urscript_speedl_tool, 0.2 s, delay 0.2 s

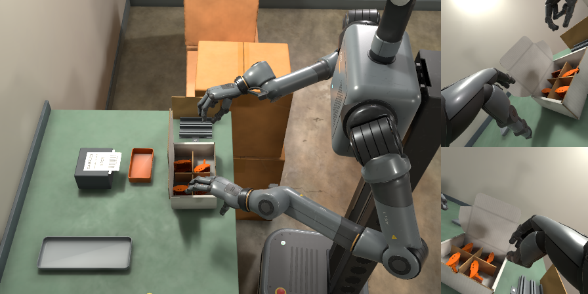R -4 1146 1086, -40 84 -38, -89 -45 -6, 16, tips 17 30 124, 25 63 124, 6 63 124, -13 40 67. L 0 1174 791, -51 85 14, 71 51 -48, 96, tips 17 13 122, 29 -107 123, 6 -107 125, -18 -107 121. Base. Camera 1332, 2 77 64, 100 -3 0

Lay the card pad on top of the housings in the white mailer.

speedl(in_tool([-0.128, 0.037, -0.025, 0.11, 0.01, 0.71]), a=5) # right
rq_move(211) # right
set_thumb([0.000, 0.000, 0.000]) # right
set_index([0.000, 0.000, 0.000]) # right
set_middle([0.000, 0.000, 0.000]) # right
set_ring([0.000, 0.000, 0.000]) # right
speedl(in_tool([0.000, 0.000, 0.000, 0.00, 0.00, 0.00]), a=5) # left
rq_move(0) # left
set_thumb([0.000, 0.000, 0.000]) # left
set_index([0.000, 0.000, 0.000]) # left
set_middle([0.000, 0.000, 0.000]) # left
set_ring([0.000, 0.000, 0.000]) # left
set_base([0.000, 0.000, 0.00])
